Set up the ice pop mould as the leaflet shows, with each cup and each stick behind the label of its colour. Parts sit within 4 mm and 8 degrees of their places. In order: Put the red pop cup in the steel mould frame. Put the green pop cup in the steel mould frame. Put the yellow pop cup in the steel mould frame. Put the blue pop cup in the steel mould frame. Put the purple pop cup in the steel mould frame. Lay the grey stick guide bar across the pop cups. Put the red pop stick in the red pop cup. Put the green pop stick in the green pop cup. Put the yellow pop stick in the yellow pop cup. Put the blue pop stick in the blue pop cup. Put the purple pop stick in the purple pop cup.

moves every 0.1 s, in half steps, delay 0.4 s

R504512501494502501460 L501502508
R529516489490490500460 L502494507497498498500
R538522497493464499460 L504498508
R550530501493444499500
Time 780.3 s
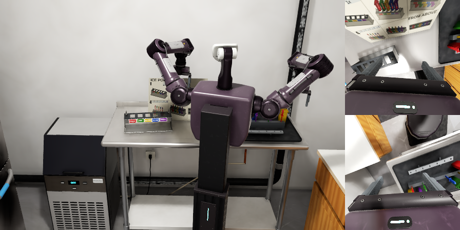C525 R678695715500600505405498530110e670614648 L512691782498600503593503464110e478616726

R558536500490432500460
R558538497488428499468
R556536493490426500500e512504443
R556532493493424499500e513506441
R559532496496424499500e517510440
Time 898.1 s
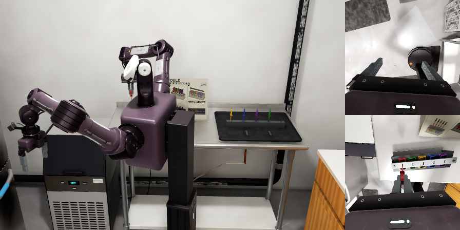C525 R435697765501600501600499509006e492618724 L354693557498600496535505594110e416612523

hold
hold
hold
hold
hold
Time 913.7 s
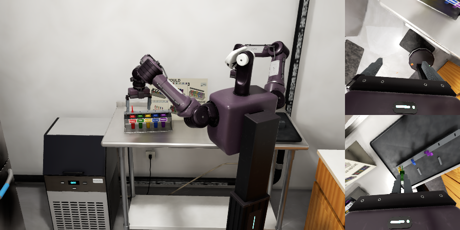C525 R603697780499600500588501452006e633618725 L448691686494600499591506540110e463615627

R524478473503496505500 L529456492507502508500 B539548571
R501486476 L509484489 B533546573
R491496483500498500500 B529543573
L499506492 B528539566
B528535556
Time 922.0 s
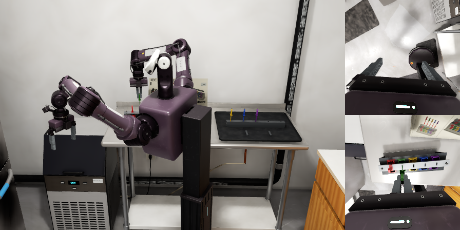C525 R447704766501600501600499509006e520621745 L372693599497600496553505585110e425612554

R498542506
R497556508
R497558508
R498552506
R498542506
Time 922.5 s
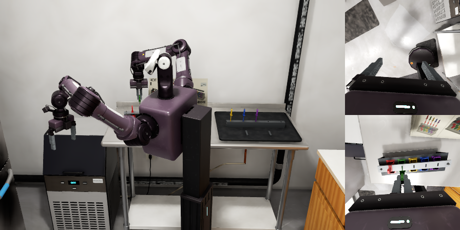C525 R447708766501600501600499509006e520622745 L372693599497600496553505585110e425612554

R498532506
R498524506500500500518
R498512506
R498504506
hold
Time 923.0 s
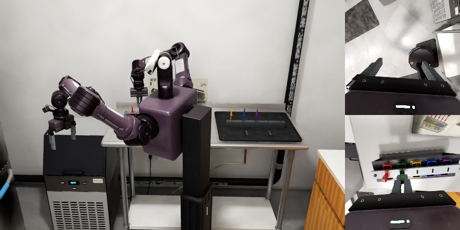C525 R447722766501600501600499509006e518628749 L372693599497600496553505585110e425612554

hold
hold
hold
hold
hold
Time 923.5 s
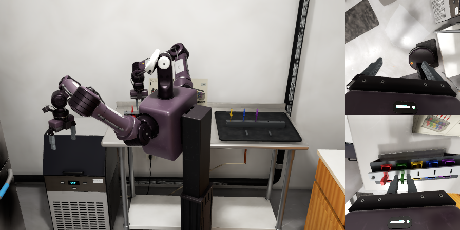C525 R447724766501600501600499509024e518629750 L372693599497600496553505585110e425612554

hold
R496500505
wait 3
R496476505499500502500
R498452503499498502505
R498446499499480502500e481456470
R502456494499462502500e481466475
R502474491499458502500e478466476
R503490490497462500500e471464475
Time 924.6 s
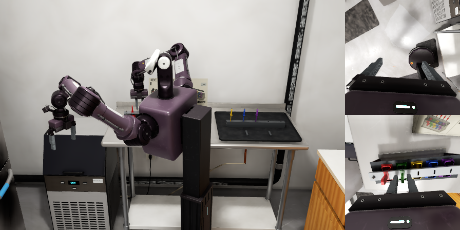C525 R447722766501600501600499510024e518628749 L372693599497600496553505585110e425612554

R501498496497478500500
hold
hold
hold
hold
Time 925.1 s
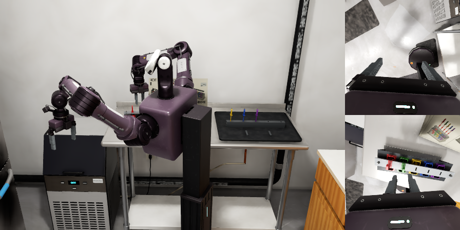C525 R447713763500600500594500535029e522626748 L372693599497600496553505585110e425612554

B496496494
B488489482
B478481470
L512490517 B470473459
R511498511500500503500 L514488518 B463467450
L506492518 B458464443
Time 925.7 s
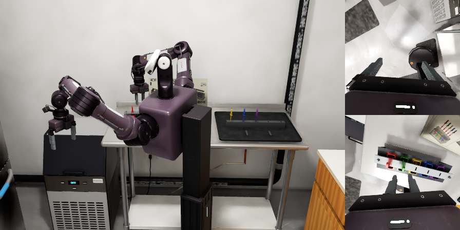C525 R449713762500600500591500540029e524626748 L372694600497600496553505584110e425612555

B454460436
L485506503501496498500 B452457431
L476512502501500498500 B452457430
L469518501 B454458431
L463520502498500499500 B458462433
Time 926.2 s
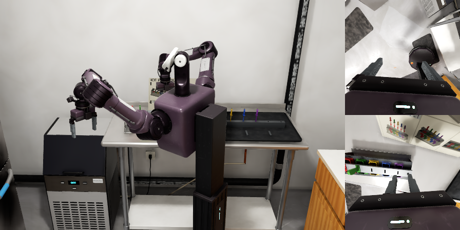C525 R495713774499600500597501526029e566626747 L394692627496600496566506575110e437612573

L467514500 B462469443
B468476451
B474482462
B481487476
R458510528497500495500 B490493489
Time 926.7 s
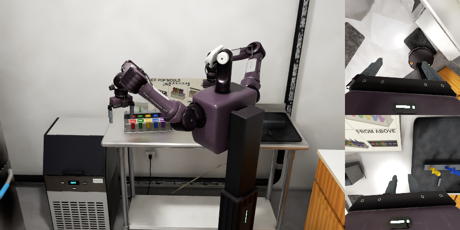C525 R563713780498600500600502503029e621624737 L431692659495600497581506558110e459614600

R479516530 L464526520
R509522530 L478530506
R530524526494512495500 L493532492489492491500
R537524521 L507534485489494491500
R530522521495510496500 L507530491491496493500
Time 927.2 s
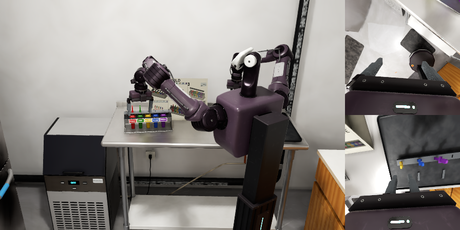C525 R599710770497600502600504491029e640623727 L453689673491600502590507544110e470615614

R517516521
R510516523 L493528499
hold
R512518524 L488528499492496494500
R510514520497506498500 L494522498494498495500
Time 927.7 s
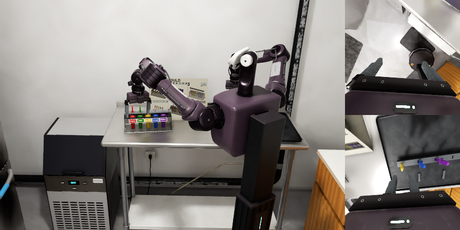C525 R600712773498600500599502489029e640624728 L452692673494600499589506545110e470615615

R508522519497504498500
R510538520 L497522498
R507552523498502496500
R505558526498500496500
R508552529500502497500
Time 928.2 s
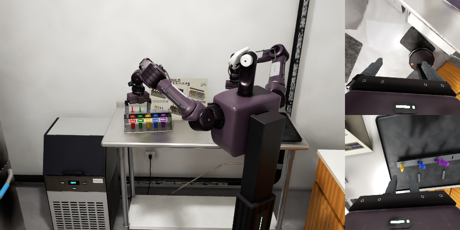C525 R599712773499600500599501490029e640624728 L452692673494600499589506545110e470615615

R511540529500504497500
R512526527
R513514528
hold
hold
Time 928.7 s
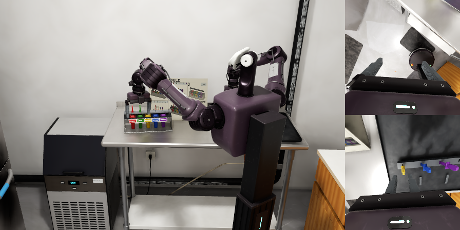C525 R598722773500600500600500495029e638627731 L452692673494600500589506544110e470615615

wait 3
R513510525
R513512525
R512510527
hold
hold
